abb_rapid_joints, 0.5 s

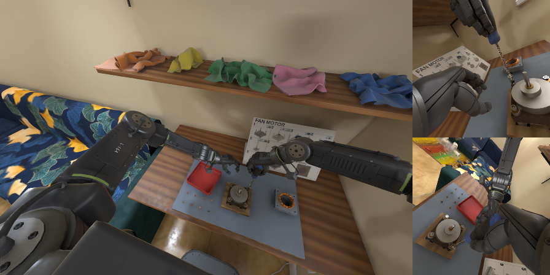R joints 89 39 -110 100 107 -40 -36, 479 -67 245, -1 -4 -100, 9 100 -4, 21, tips 13 19 104, 20 53 105, 6 52 105, -9 36 47, -18 35 43. L joints 80 28 -129 80 44 18 51, 520 20 141, -3 -42 -91, -52 78 -35, 26, tips 12 -20 104, 20 -59 106, 5 -58 105, -8 -34 55, -18 -33 50. Torso joints 841. Base. Camera 132 26 753, 66 23 -71, 33 -94 0
T_ROB_R: MoveAbsJ [89.3,39.3,-109.7,99.8,107.1,-39.9,-36.1], vmax, fine, tool0;
T_ROB_R: g_MoveTo 21.4;
T_ROB_R: Set_thumb [12.9,18.6,104.4];
T_ROB_R: Set_index [20.2,52.9,104.7];
T_ROB_R: Set_middle [5.8,52.3,105.5];
T_ROB_R: Set_ring [-8.6,35.6,47.2];
T_ROB_R: Set_little [-18.3,35.2,42.7];
T_ROB_L: MoveAbsJ [79.6,27.5,-129.2,79.6,44.5,17.7,50.7], vmax, fine, tool0;
T_ROB_L: g_MoveTo 25.8;
T_ROB_L: Set_thumb [12.2,-20.2,104.2];
T_ROB_L: Set_index [19.9,-58.7,105.6];
T_ROB_L: Set_middle [5.3,-58.4,105.1];
T_ROB_L: Set_ring [-8.5,-33.8,55.4];
T_ROB_L: Set_little [-18.1,-33.1,50.3];
Set_torso [840.7];
Set_base [0.0,0.0,0.0];

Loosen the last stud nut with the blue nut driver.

T_ROB_R: MoveAbsJ [81.9,41.0,-102.9,118.0,41.7,-58.8,68.5], vmax, fine, tool0;
T_ROB_R: g_MoveTo 6.5;
T_ROB_R: Set_thumb [13.6,31.6,101.6];
T_ROB_R: Set_index [19.3,48.2,103.2];
T_ROB_R: Set_middle [5.3,45.2,102.5];
T_ROB_R: Set_ring [-9.0,35.0,47.0];
T_ROB_R: Set_little [-18.0,35.1,42.6];
T_ROB_L: MoveAbsJ [79.3,27.7,-128.7,79.5,43.2,17.5,51.6], vmax, fine, tool0;
T_ROB_L: g_MoveTo 25.9;
T_ROB_L: Set_thumb [12.3,-20.1,104.2];
T_ROB_L: Set_index [20.0,-58.9,104.8];
T_ROB_L: Set_middle [5.3,-58.6,104.9];
T_ROB_L: Set_ring [-8.5,-33.8,55.5];
T_ROB_L: Set_little [-17.7,-32.8,49.5];
